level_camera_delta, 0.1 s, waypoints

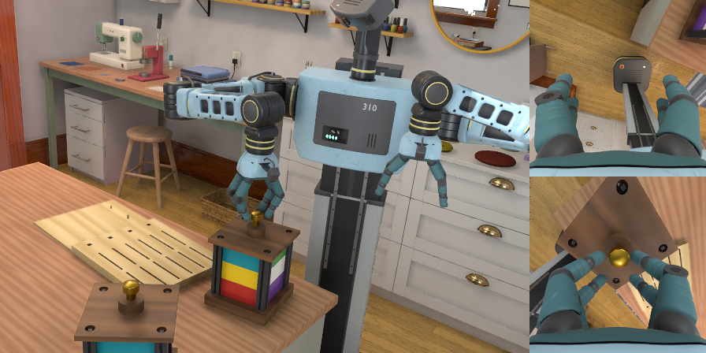R 19 500 1083, 0 100 0, -92 0 -39, 33, tips 18 -24 131, 19 24 131, -19 25 131, -19 -24 131. L 348 435 1089, 0 100 0, -96 0 29, 112, tips 19 66 131, 19 -66 131, -19 -66 131, -19 66 131. Base. Camera 712, 3 36 93, 100 -8 0

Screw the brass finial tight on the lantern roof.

R490500489500412500501t500499500i500501500m500500500r500500500 L500500500 B501500500
